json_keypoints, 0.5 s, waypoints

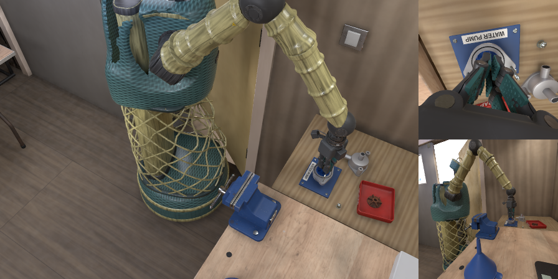R 691 -380 79, 1 1 -100, 70 72 2, 4. Base. Camera 468 -1265 1199, -15 62 -77, 97 23 0
{"arm": {"points": [690.0, -381.5, 198.9, 682.9, -388.6, 78.7, 699.5, -371.4, 79.1]}, "base": [0.0, 0.0, 0.000]}

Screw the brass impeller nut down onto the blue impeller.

{"arm": {"points": [690.1, -379.6, 199.4, 680.7, -376.5, 79.4, 699.7, -382.7, 79.5]}}
